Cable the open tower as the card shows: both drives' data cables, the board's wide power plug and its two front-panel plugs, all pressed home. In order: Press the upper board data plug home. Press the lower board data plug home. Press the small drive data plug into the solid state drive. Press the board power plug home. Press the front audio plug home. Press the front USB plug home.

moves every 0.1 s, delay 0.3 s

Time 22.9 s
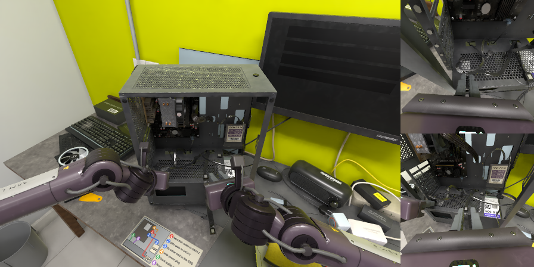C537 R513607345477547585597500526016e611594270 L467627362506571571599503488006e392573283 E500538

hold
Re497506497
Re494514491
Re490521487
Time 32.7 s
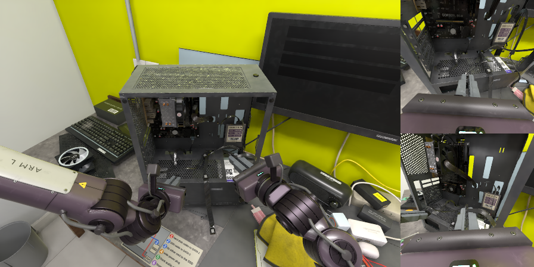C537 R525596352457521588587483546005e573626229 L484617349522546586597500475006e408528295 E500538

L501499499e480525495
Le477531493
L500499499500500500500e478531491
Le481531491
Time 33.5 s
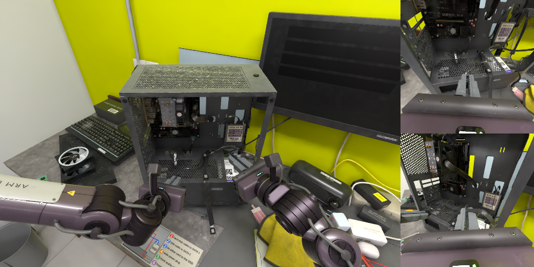C537 R525596352457521588587483546005e573626229 L484617349521547586597500476006e395548289 E500538

Le491529487
Le494527488
Le496527488
L501499499e497526488
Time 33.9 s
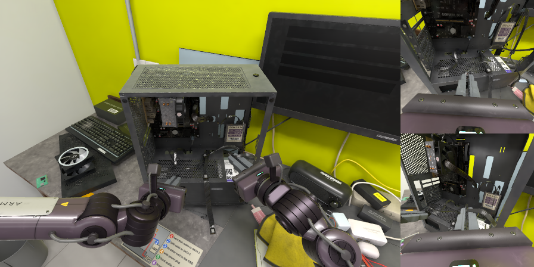C537 R525596352457521588587483546005e573626229 L484617349522547586597500476006e390561284 E500538

Le498526487
Le499525487
Le500526486
Le502526486
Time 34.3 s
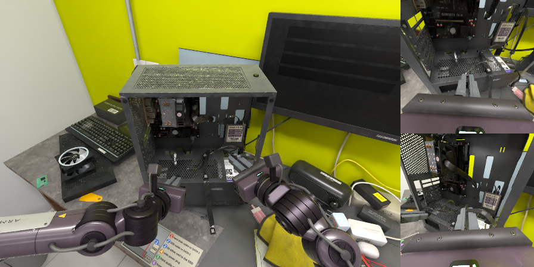C537 R525596352457521588587483546005e573626229 L484617349522547586597500476006e388573278 E500538

Le504526486
Le505525486
L501499499e506526485
Le508526484
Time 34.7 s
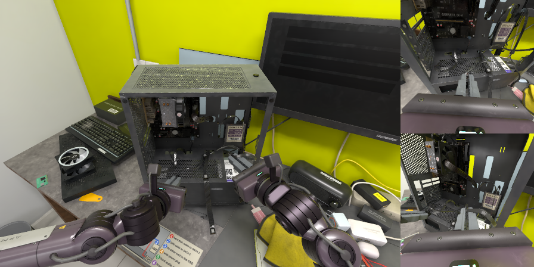C537 R525596352457521588587483546005e573626229 L484617350521547586597500476006e388584272 E500538

Le510526483
Le512527482
L501499499e514527481
Le516527480
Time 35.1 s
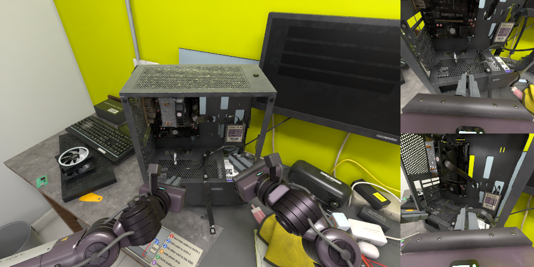C537 R525596352457521588587483546005e573626229 L484617350522547586597500476006e391595264 E500538

Le517525481
L500499499500500500500
Le505506496
hold
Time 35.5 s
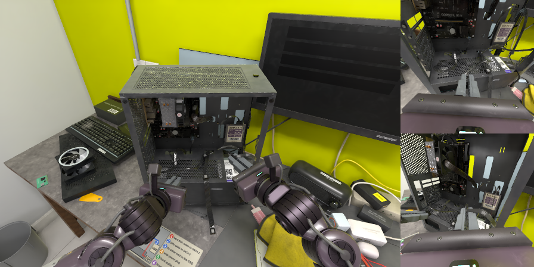C537 R525596352457521588587483546005e573626229 L484617350522547586597500476006e398607255 E500538

hold
hold
L504495504507500497500
L507490509515500495500
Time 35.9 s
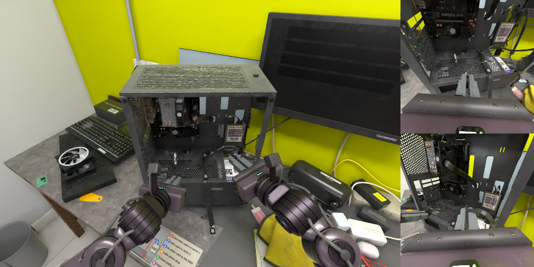C537 R525596352457521588587483546005e573626229 L484617350521547586597500476006e399608254 E500538

L506488511518499494500
L506488511517499494500
L508485513517498494500
L510482515517497494500
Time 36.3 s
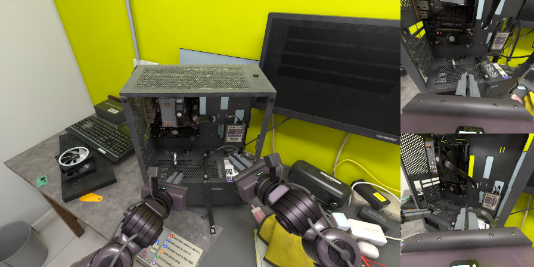C537 R525596352457521588587483546005e573626229 L486614353524530592597498476006e399607257 E500538

L513479518517496493500
L515476521516496493500e530511517
L516473522516495493500e533509521
L517471523516494493500
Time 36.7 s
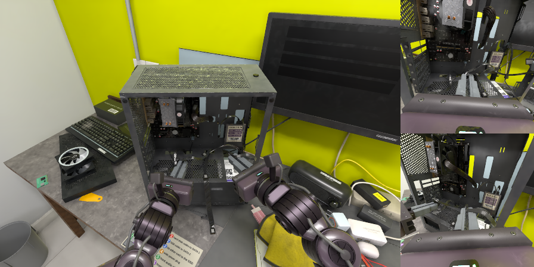C537 R525596352457521588587483546005e573626229 L491606361521503598598494479006e408613260 E500538

L515472523515493493500
L512473523514492494500
R500499499 L508476523513490496500
L505478522512489496500
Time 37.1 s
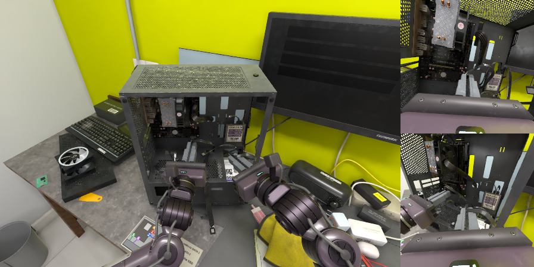C537 R525596352457521588587483546005e573626229 L497594371511478597598488486006e424616269 E500538

L503480520512490495500
L502481518512491493500
L501485515511494492500
L500488512511496493500
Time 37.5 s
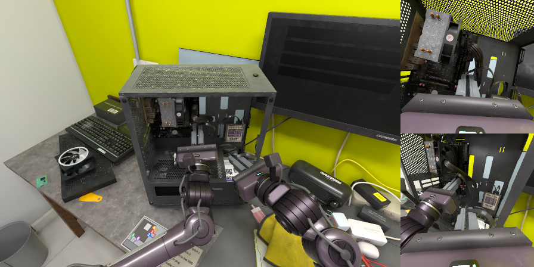C537 R525596352457521588587483546005e573626229 L500585382494459591599483499006e443615276 E500538

L499492509510498495500
L499495507508499497500
L499497505505499499500
L498498503503499500500
